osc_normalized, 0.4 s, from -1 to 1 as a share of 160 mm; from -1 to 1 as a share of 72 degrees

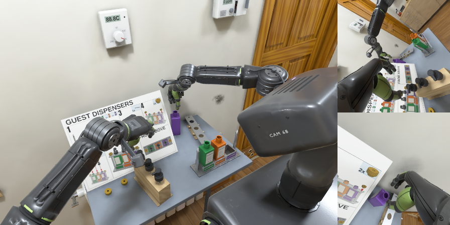R 665 -117 1081, 0 0 -100, 99 -13 0, 42, tips 15 18 124, 24 75 125, 6 75 125, -10 40 66, -22 39 60. L 441 145 1149, 43 -8 -90, -29 93 -22, 58, tips 15 -10 124, 24 -83 126, 6 -83 125, -10 -40 66, -21 -39 59. Base. Camera -63 295 1625, 73 -37 -58, -48 -87 -4

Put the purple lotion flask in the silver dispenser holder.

[-0.009, 0.004, -0.217, 0.000, 0.000, 0.000, 0.14, -0.001, 0.008, 0.000, 0.000, 0.000, 0.000, 0.000, 0.000, 0.000, 0.000, 0.000, 0.000, 0.000, 0.000, 0.000, 0.000, 0.000, 0.000, 0.000, 0.000, 0.000, -0.21, 0.000, 0.000, 0.000, 0.000, 0.000, 0.000, 0.000, 0.000, 0.000, 0.000, 0.000, 0.000, 0.000, 0.000, 0.000, 0.000, 0.000, 0.000]
